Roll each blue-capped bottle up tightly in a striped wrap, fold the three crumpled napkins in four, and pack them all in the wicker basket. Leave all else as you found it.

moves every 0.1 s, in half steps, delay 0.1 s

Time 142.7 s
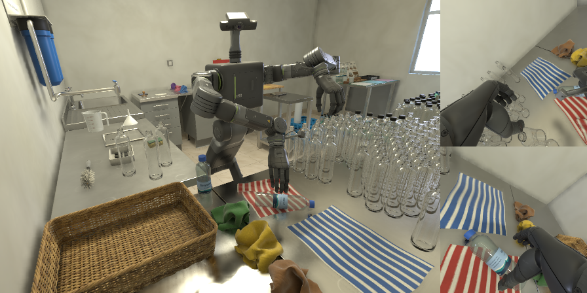C522 R555622447500600498495498400094t515493624i521601626m504601626r487602622l473598606e486542459 L603559479500600500462500593045t515483624i521423625m504423625r487423621l472421610e640523566

hold
R497496505
hold
hold
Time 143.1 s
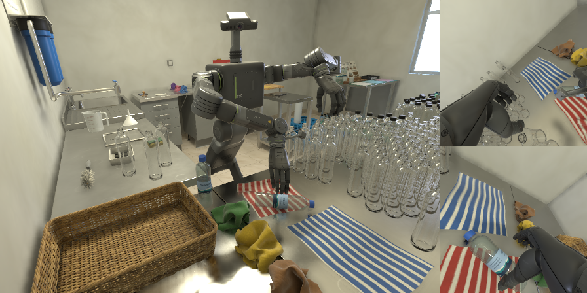C522 R555622447500600498495498400094t515493624i521601626m504601626r487602622l473598606e486542459 L603559479500600500462500593045t515483624i521423625m504423625r487423621l472421610e640523566

R505510497500506500500
R509522494498514500500
R511536492496518501500
R509544492496518501500r500499500
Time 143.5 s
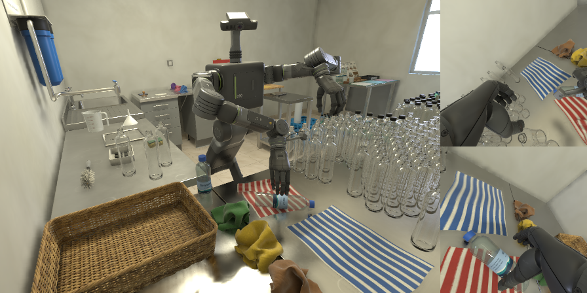C522 R556624446500600498490498400094t515493624i521601626m504601626r487602622l473598606e488543459 L603559478500600500462500593045t515483624i521423625m504423625r487423621l472421610e640523566

R505548495498514500500t500504501i500498501m500499500
R502548498500508500500t500501500i500498500m500498500l499502499
R500550500500504500500t500503501m500499500r500499500e516526509
R498548500t500509502i500497501m500498500r500498500l499501500e516526509
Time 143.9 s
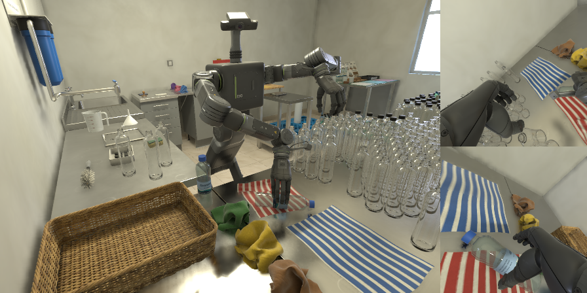C522 R558633445499600497481497402090t515495625i521599626m504600625r487601622l473598606e493551461 L604559479500600500462500593045t515483624i521423625m504423625r487423621l472421610e640523566

R500542502498502498500t500500499i500503499m500499500e514524509
R498534502t500498499i500504498
R498520502i500504498
R498506502500500500500i500504498
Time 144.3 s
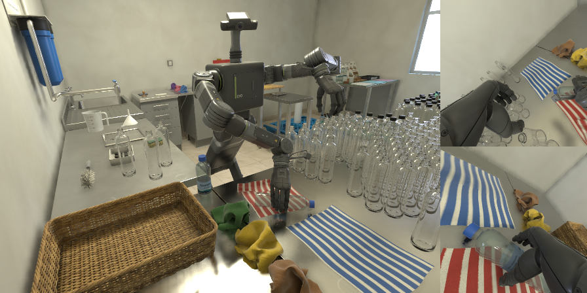C522 R558643444499600496479496402085t515497625i521595627m504599625r487599622l472599605e495555463 L604559479500600500462500593045t515483624i521423625m504423625r487423621l472421610e640523566

Ri500504498
Ri500504498
Rt500506501i500505499m500498500 L498498502
Rt500504500i500504498m500495500r500496500l501497501
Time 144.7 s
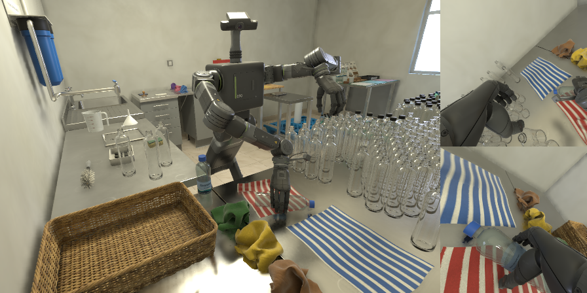C522 R558644445499600496479496402087t515496625i521595627m504599625r487599622l472599605e496556463 L603559479500600500462500593045t515483624i521423625m504423625r487423621l472421610e640523566

R496498503i500498499
R495498503t500506499i500495499m500492500r500491500l500494503
Rt500509499m500488500r500489500l500491503
Rt500510500i500499498m500488500r500489500l500487502
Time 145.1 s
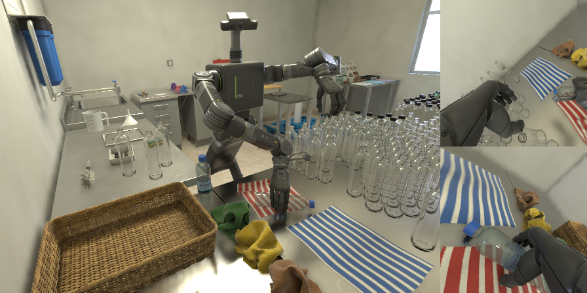C522 R557644445499600496479496402077t515501625i521593628m504593625r488594622l472595607e495556463 L603559479500600500462500593045t515483624i521423625m504423625r487423621l472421610e640523566

Rt500511500i500495499m500488500r500489500l500486501
Rt500510500i500491499m500495500r500490500l500495500
Rt500503500i500491500m500495500r500495500l500496500
Rt500497500i500489500m500500499r500500499l501500500
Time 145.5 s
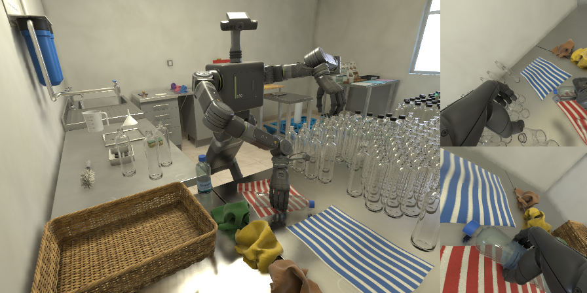C522 R557644445499600497479496402055t515513625i521586626m504579626r488580622l472580609e495556463 L603559479500600500462500593045t515483624i521423625m504423625r487423621l472421610e640523566

Rt500506499i500498500m500497499r500498499
Rt501520497i500495499m500495499l500499500
Rt502531493i500490498m500491498r500496500
Rt502530494i500488499m500490498r500495500
